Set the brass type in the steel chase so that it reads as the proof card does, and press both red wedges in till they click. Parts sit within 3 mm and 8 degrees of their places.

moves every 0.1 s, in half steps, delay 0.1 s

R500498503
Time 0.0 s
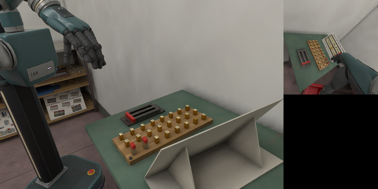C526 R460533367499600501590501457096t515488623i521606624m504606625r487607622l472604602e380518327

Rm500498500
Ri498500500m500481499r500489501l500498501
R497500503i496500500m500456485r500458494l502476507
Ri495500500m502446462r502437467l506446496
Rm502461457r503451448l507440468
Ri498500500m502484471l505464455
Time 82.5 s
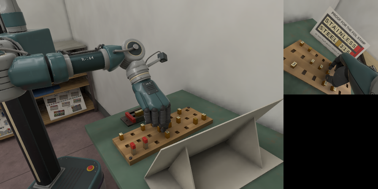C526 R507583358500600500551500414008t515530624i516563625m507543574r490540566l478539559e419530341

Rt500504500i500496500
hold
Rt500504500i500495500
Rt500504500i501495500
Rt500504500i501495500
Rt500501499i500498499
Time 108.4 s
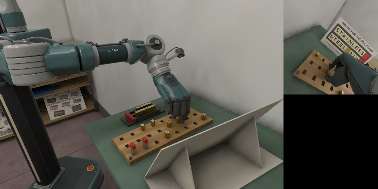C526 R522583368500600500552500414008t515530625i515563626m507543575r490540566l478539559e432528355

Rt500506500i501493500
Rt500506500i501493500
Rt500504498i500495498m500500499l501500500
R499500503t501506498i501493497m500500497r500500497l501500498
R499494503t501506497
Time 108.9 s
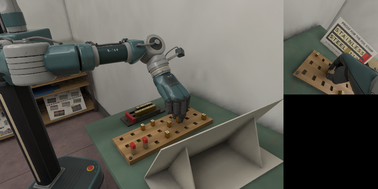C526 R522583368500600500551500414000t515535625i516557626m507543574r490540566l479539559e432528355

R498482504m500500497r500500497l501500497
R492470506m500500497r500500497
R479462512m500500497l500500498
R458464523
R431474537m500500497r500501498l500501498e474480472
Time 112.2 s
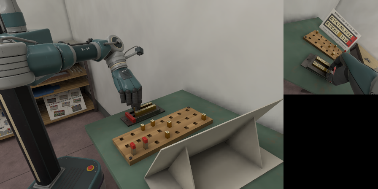C526 R488582387501600497549497413000t515535624i516557626m507543567r490541560l479540554e424525346

Rt500499500i500501500
Rt500498500i500502500
R498498504t500498500i500502500
R498494504t500497500i500503500
R498488504i499504500
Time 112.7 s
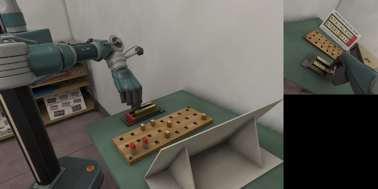C526 R488582388501600497550497413004t515533624i516559626m507543567r490541560l479540554e424525346

R498482501t500499500i499504500
R507482493i499503500
R519484482m500500502r500500502l500500502
R540488463500498500500m500499503e495492496
R558490447m500499504r500500502e495494496
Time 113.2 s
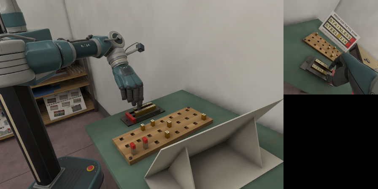C526 R490579386501600498550497413008t515531624i515564626m507543567r490541560l478540554e424524346

R566494437503498501500m500499503r500500502l500500502e499502498
R566498437t500499500r500500502e504508502
R566498437502498499500m500500502r500500502l500500502e510506508
R565500442502498499500r500500502e512508511
R548504456r500500502e512506511
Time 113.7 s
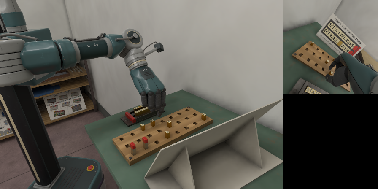C526 R507578370500600499551500414008t515530624i515564626m507542571r490541564l478540557e424524347

R528512474m499501501l500499501e510512508
R511518491e504514502
R503524501m500501501e504514502
R499520503m500501501l501500501
Rm500501501
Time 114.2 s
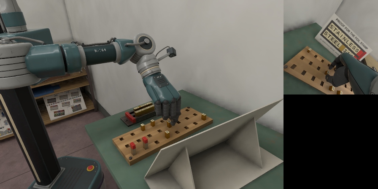C526 R515582363500600500552500414009t515530624i515564626m506543573r490541565l478539559e426526348

R497502502l501500501
hold
hold
hold
Rt500505500i501493500
hold
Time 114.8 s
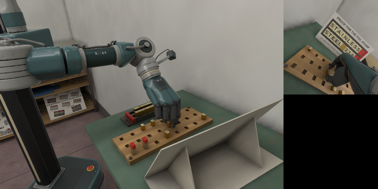C526 R514583363500600500551500414009t515530624i515564626m506544574r490541566l479539560e426527348

Rt500505500i501492499
Rt500505500i501493499
Rt501502499i501496499
Rt501506498i501493498m500500498r500500498l500500498
R499492503m500500497r500500497
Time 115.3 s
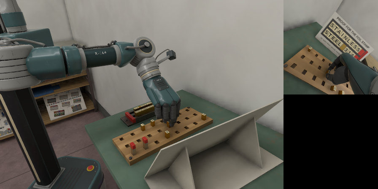C526 R514583363500600500551500414001t515534625i516557626m506544574r490541566l479539560e426527348

R499482503t500508498i501492498m500500497l500500497
R493470507t500507498m500500497r500500497
R483462514m500500497r500500497l500500498
R463464527m500500497l500501498
R441476544
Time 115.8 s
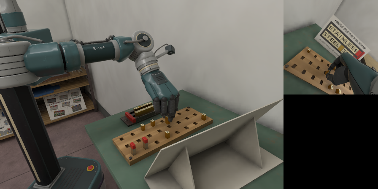C526 R513578364500600500552500414000t515535624i516556626m506544569r490541561l479540556e425525348

R427486556m500500498r500501498l500501498e478488481
R422494559e479488483
R422498559e484494487
R422500559e489498491
R434504552501500502500e494500494
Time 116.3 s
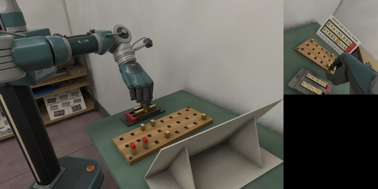C526 R497574376501600500552499414000t514535624i516556626m506544567r490541559l478541554e420522343

R454510536
R476516518
R491518508
R498514504
R498508504
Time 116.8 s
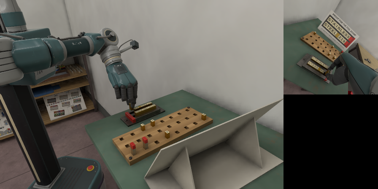C526 R485577385501600500551500414000t514535624i516556626m506544567r490541559l478541553e419523343

hold
hold
Rt502507498
hold
hold
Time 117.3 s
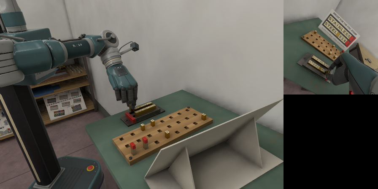C526 R485578385500600500552500414000t515535624i516556626m506544567r490541559l478541553e420523343

R499504503497508495500
R502508503496514493500
R501512504497510495500
R502512503
R502512503
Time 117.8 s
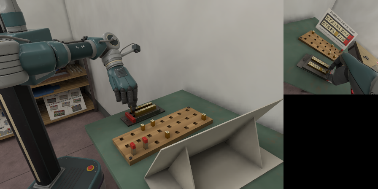C526 R486580386503600498546497411000t515535624i516556626m506544567r490541559l478541553e421524344

R503510505
hold
R501502504
hold
hold
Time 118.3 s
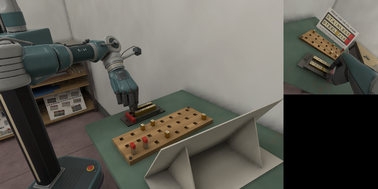C526 R486582386504600498546497411000t515535624i516556626m506544567r490541559l478541553e422526344

hold
hold
hold
Rt501505499i501494498
R501500504t500502499i500498499
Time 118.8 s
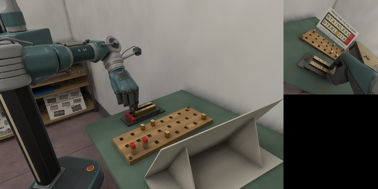C526 R486582386504600498546497411000t515535624i516556626m506544567r490541559l478541553e422526345

R499500506t500499500i500501500
Ri500501500
R498496504t501498500i500502500
R498494504t501497500i500502500
R498490504t500495500i499506500m500500501r500500501l500500501
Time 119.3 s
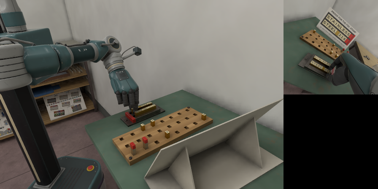C526 R486582386504600498546497411003t515533624i516558626m506544567r490541559l478541553e423526345

R498482501t500497500i499507499m500500502r500500502l500500502
R498468497498496501500t500499500m500500502
R498456489498488501500t500501500i499502499m500500502r500500502l500500502e482478488
R499462477500476500500i500499500m500500502r500500502e462476472
R499476467500468500500m500500502l500500502
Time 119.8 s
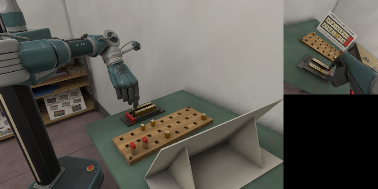C526 R486576386503600498549496413010t515530624i515565625m506544569r490541561l478541556e421523344

R501488461500464500500m500500502r500500502
R502494460500462500500i500499500m500500502
R500498461500460500500m500500502r500500502l500500501
R500498461500462500500m500500502r500499503l501498502
R500496461500462500500m500500502
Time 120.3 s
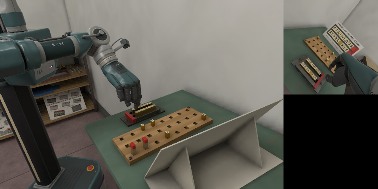C526 R487573375503600499575497434009t515530624i515564626m507544572r490541564l478541558e407522334

R500498461498462501500l501499501
R500498461498462501500
R500498461500462500500
R500498461500462500500
R500498461500462500500
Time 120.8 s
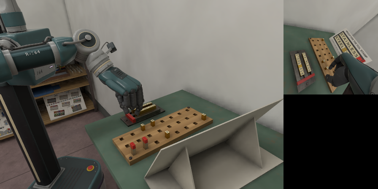C526 R487573365502600500593498464009t515530624i515564626m507544574r490540566l479539559e393525327

R500498464500462500500
R499500462498462501500e470504491
R500500461498462501500e477500494
R500498461498462501500
R500500461500462500500
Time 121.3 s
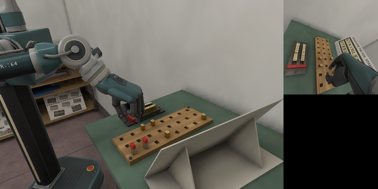C526 R488573354501600501600499498009t515530624i515564626m507544574r490540566l479539559e385527325

R500500461500460500500
R500500461498460501500
R502500463498462501500
R502500463498462501500
R500500464497462499500
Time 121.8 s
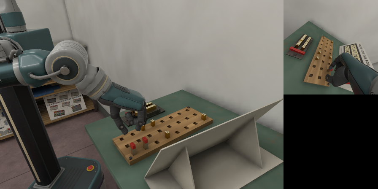C526 R488573343500600501595500532009t515530624i515564626m507544574r490540566l479539559e385529324

R499500474497472499500
R498500487500484500500
R498502497
R498504501
R498502501
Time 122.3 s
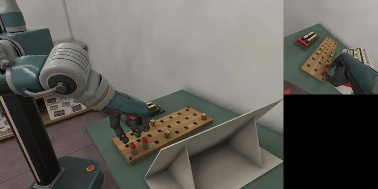C526 R489574337500600501586500551009t515530624i515564626m507544574r490540566l479539559e388531325

hold
hold
R498508504
R498518504
R498524504
R499520503
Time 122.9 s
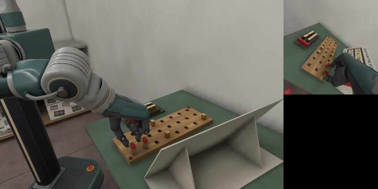C526 R489576337500600501586500551009t515530624i515564626m507544574r490540566l479539559e388531325

R499514503
R499508503
hold
hold
hold
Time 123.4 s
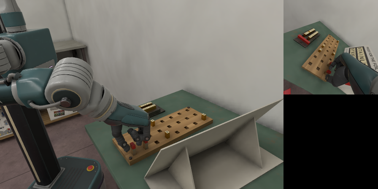C526 R489580337500600501586500551009t515530624i515564626m507544574r490540566l479539559e388533325

Rt500505500i500495500
hold
Rt500505500i501494500
Rt500504500i501494500
Rt500504500i501494500
Rt500501499i500497499
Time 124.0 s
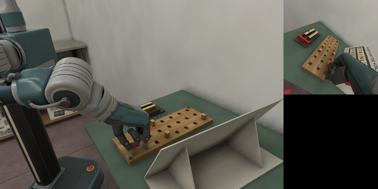C526 R489580337500600501586500551000t515535625i516558626m507544574r490540566l479539559e388533325

Rt501506498i501494497m500500499r500500498l500500499
Rt501509497i501492497m500500497r500500497l500500497
R497492502
R497482502t501509497m500500497r500500497l501500497
R498470508i501492497m500500497r500500497
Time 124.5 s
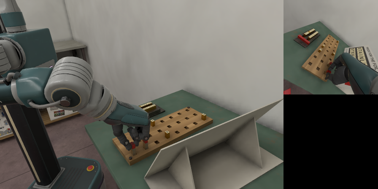C526 R489579337500600501586500551000t515536624i516556626m507544571r491540563l479539557e388533325

R499462520m500500497l501501498e501484502
R497464543m500500497r499500497l500500498e498482501
R495474568
R493486584m500500497r500501497l500500498
R495492590
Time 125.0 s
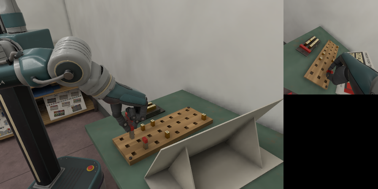C526 R488571347500600500586500551000t515537624i516556625m507544567r490540559l479539554e388529325

R495496590500498500500t501508498m500500497r500501498l500501498
R494498588
R494500588e519488507
R494500588m500501499r500501499l500501499
R495502575
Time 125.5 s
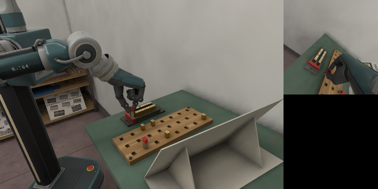C526 R487571370500600500585500552000t515537624i516556625m507544564r490541557l478541551e391528326

R496508551
R499512527r499502499
R498514511
R498514504
R498508501
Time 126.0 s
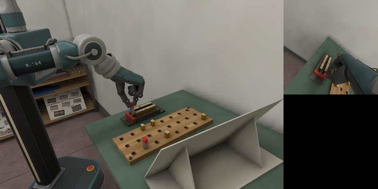C526 R487573379500600500586500552000t515537624i516556625m507545563r490543556l478541551e394527327

hold
hold
hold
R501502504499506496500
R503504508499508491500
R500508507500506493500
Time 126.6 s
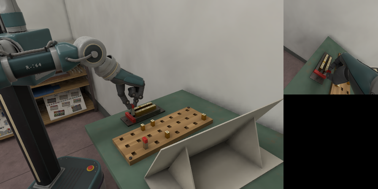C526 R487575379501600500586499551000t515537624i516556625m507545563r490543555l478541551e394528327

R498510504
R498514501
R499516503
R499514503
R499510503
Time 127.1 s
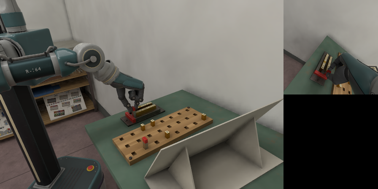C526 R487578380504600500587496548000t515537624i516556625m507545563r490543555l478541551e393529327

hold
hold
hold
Rt501504499i501496499
R497498502t499500500i500499500
Rt500499500i500501500
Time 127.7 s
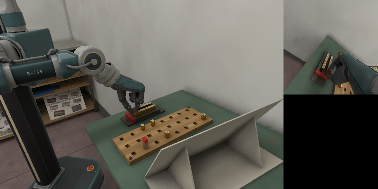C526 R488580380504600500587496548000t515536624i516556626m507545563r490543555l478541551e393530327

R498496501t500498500i500501500
R499490503t501498500i500502500
R498482501498500501500t500497500i499503500
R493478500499496506500t500496500i499505500m500498503r500498504l500499503
R488478496500492507500m500498505
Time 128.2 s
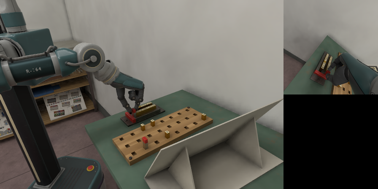C526 R487577380503600500587497549005t515533624i516559626m507545563r490543556l478541551e393529327

R486486493m500499507r500498507l501498506
R484498494r500500504l501499503
R489510498r500500504
R496518501m499500502l500500502e497498499
R498524501m499500502r500500502l501499502e500502500
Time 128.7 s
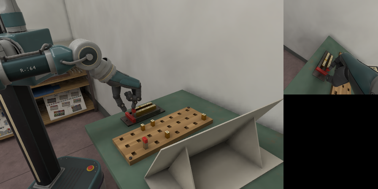C526 R484576378501600500586499551008t515530624i515563626m507543571r490541563l478539556e392529326

R496530501i500501500m500500502r500500502l500500502
R495532496i500502500m500500502l500500502
R493532497r500499501
Ri499504501m500501501
hold
